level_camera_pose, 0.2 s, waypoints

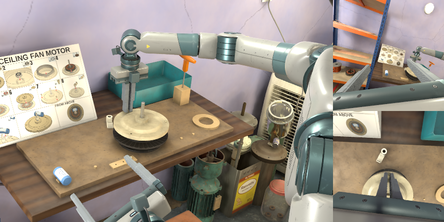R -63 808 1457, 1 100 0, 84 -1 55, 8. L -75 613 774, -54 8 84, 74 -43 51, 128. Base. Camera 920, 5 48 87, 100 -10 0
R484702614501600500584499555008 L481653444446508584574457551128 B500500500

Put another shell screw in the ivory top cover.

R484701614500600500584500555018 L481653443446508584574457551128
